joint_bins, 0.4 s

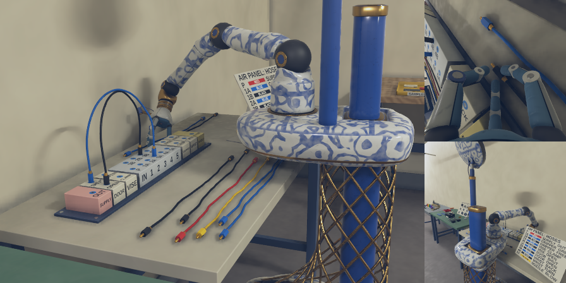R joints 37 75 20 65 22 64 51, 585 -86 23, 4 69 -73, -4 -73 -69, 24, tips 0 -20 147, 17 10 147, -17 10 147. Torso joints 596. Base. Camera -128 1542 530, 27 -92 -27, -96 -28 -3

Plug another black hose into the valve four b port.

126 134 127 122 128 129 128 44 128 128 128 128 129 128 129 129 128 128 128 128 128
